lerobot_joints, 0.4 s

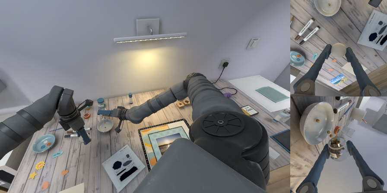R joints 61 62 -103 104 129 36 -13, 620 -270 83, 88 32 -35, 9 61 78, 51. L joints 77 1 -84 77 -141 113 130, 510 -98 142, 0 0 -100, -100 -3 0, 45. Camera 77 -62 684, 50 -56 -66, -74 -67 0
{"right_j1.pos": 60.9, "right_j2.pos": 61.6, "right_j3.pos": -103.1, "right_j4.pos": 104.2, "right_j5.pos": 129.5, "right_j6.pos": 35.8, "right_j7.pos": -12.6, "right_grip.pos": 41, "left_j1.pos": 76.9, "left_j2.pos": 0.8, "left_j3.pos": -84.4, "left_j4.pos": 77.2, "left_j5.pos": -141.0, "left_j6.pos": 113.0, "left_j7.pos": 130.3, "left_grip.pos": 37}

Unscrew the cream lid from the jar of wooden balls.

{"right_j1.pos": 62.6, "right_j2.pos": 60.3, "right_j3.pos": -106.5, "right_j4.pos": 105.0, "right_j5.pos": 126.2, "right_j6.pos": 39.8, "right_j7.pos": -28.3, "right_grip.pos": 33, "left_j1.pos": 76.9, "left_j2.pos": 0.8, "left_j3.pos": -84.4, "left_j4.pos": 77.2, "left_j5.pos": -141.0, "left_j6.pos": 113.0, "left_j7.pos": 130.3, "left_grip.pos": 29}
